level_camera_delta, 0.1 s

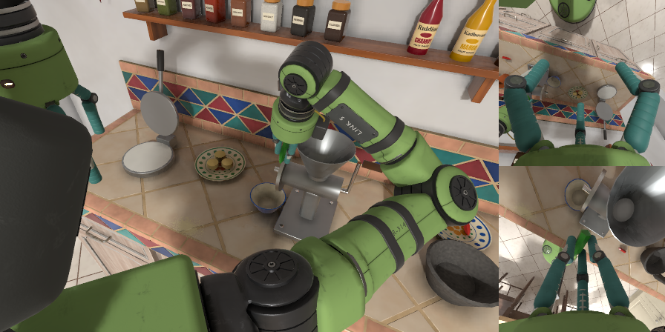R 86 378 463, 1 95 32, 77 -21 60, 22. L -217 223 254, 0 100 0, -94 0 -34, 102. Camera 718, 1 67 74, 100 -1 0

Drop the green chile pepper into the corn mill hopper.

R530492513503525503495 L500500500
